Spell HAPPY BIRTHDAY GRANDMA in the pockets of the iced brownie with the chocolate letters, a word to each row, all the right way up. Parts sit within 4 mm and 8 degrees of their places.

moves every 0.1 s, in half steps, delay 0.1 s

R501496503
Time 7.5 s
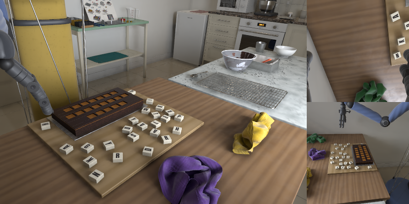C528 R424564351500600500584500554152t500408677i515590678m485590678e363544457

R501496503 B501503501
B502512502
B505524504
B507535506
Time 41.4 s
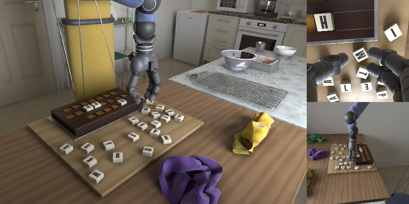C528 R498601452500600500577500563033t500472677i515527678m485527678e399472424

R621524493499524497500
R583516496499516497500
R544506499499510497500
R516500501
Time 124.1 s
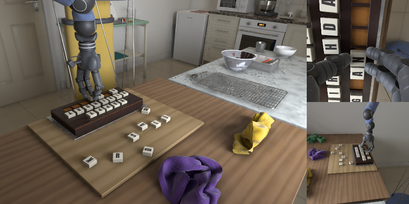C528 R442602457500600500426500567024t500477677i515523678m485523678e354461424

Rt500503499i500497499m500497499
Rt500501500i500499500m500499500
R501498504t500499500i500501500m500501500
Rt500497500i500503500m500503500
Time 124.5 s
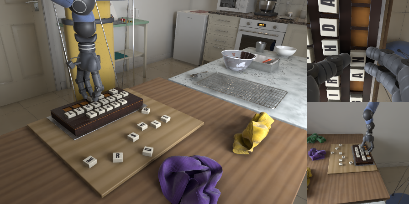C528 R442603457500600500426500568025t500476677i515523678m485523678e354461424

Ri500503500m500503500
hold
Rt500499500i500501500m500501500
Rt500499500
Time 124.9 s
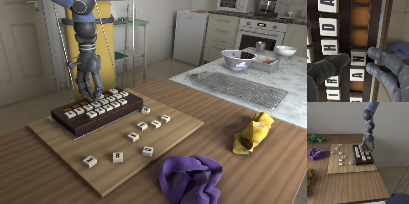C528 R442603457500600500426500568030t500474677i515526678m485526678e354461424

hold
hold
hold
hold
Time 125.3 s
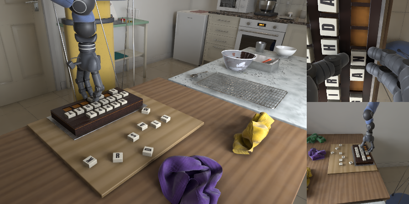C528 R442603457501600500426500567031t500473677i515526678m485526678e354461424

R499498502
hold
R501498503
hold
R501498503
R502496501
R503474497500502500500
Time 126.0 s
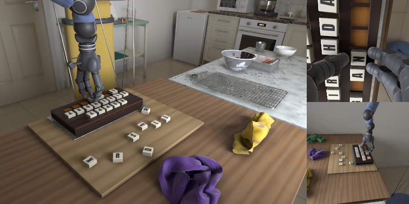C528 R442603457500600500426500568031t500473677i515526678m485526678e354461424

R508448488500504500500t500497500i500502500m500502500
R524442451498514499500
R545456409500526500500i500502500e517470493
R559482382499532502500e539482489
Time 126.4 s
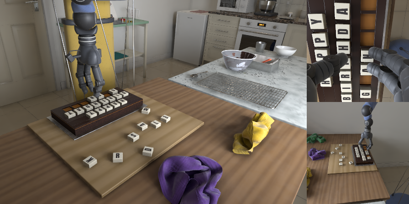C528 R445594450501600499431501573035t500471677i515528678m485528678e353457424

R565506371500534500500e551500491
R565526371500536500500e557516492
R563532369498536499500e562524494
R563536371498536499500e575532496
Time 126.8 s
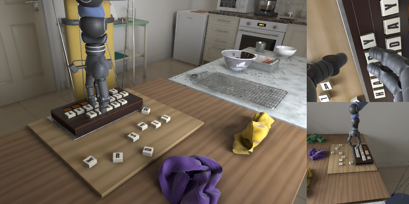C528 R459597423500600501452499588036t500470677i515528678m485528678e363456422

R563536371498536499500e582536498
R565530371496536499500e585534501
R562524375496536499500e593532504
R550512398496530499500
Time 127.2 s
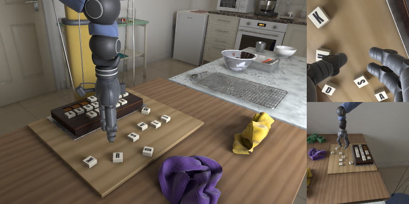C528 R472605395500600501476499597036t500470677i515528678m485528678e380462421

R534504429496520499500
R517500465496510499500
R503498490
hold
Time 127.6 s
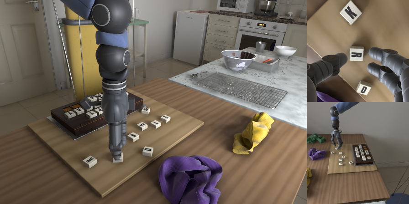C528 R479606381501600501489499599036t500470677i515528678m485528678e392465422

hold
R503512503
R504526501
R501530503499498502500
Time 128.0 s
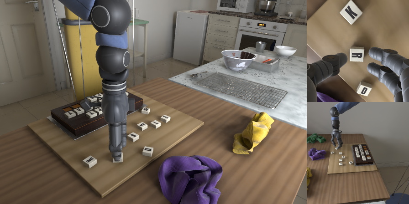C528 R479608382501600500489500599036t500470677i515528678m485528678e393466422

R500520500t500505500i500495500m500495500
hold
Rt500505500i500495500m500495500
Rt500505500i500495500m500495500
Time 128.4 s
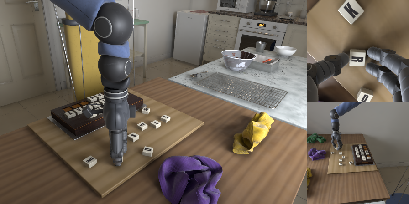C528 R479612381500600500488500599028t500474677i515525678m485525678e395469423

Rt500505500i500495500m500495500
Rt500501500i500499500m500499500
Rt500504499i500497499m500497499
Rt500505497i500496498m500496498
hold
R498492506500502500500t500507498i500495499m500495499
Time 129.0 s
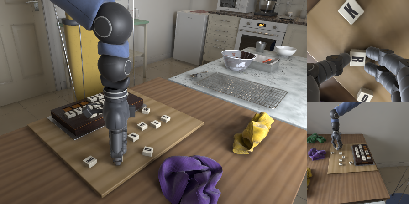C528 R479612381500600500488500599024t500476677i515522678m485523678e395469423

R497470516500510500500i500495499m500495499
R492446531500522500500t500506499
R484434560501544498500
R475432587501564498500
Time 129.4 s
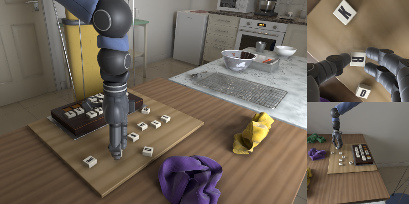C528 R478607384500600500496500600024t500476677i515523678m485523678e391467422

R471450600500576500500
R474474603502578501500
R476496606504578499500
R474502603503580499500
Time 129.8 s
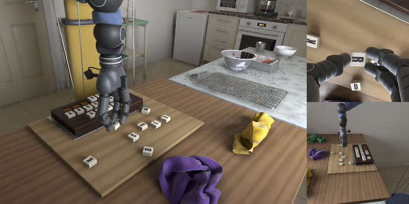C528 R472597406500600499551501586024t500476677i515522678m485522678e372468423

R472502604502580501500
R470498604502578501500
R472498604503578499500e467522511
R472500604503580499500e470520510
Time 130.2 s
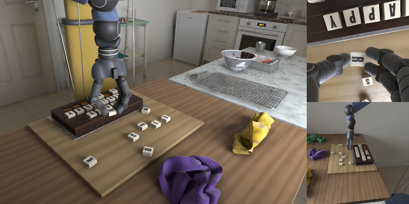C528 R467597424500600499586500551024t500476677i515522678m485522678e366473425

R474500603503580499500
R474502603503578499500
R473500602502578501500
R473504602502578501500
